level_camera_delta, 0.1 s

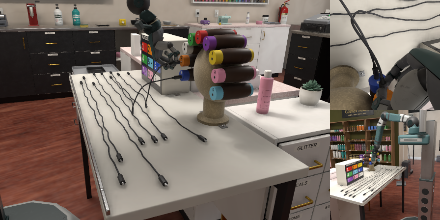R 49 192 941, 83 46 -30, -26 82 51, 2, tips 19 34 107, 18 57 108, 7 45 62. Camera 370, 1 36 93, 100 -2 0

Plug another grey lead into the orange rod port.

R505499501499498500498t501525483i505478483m500500500
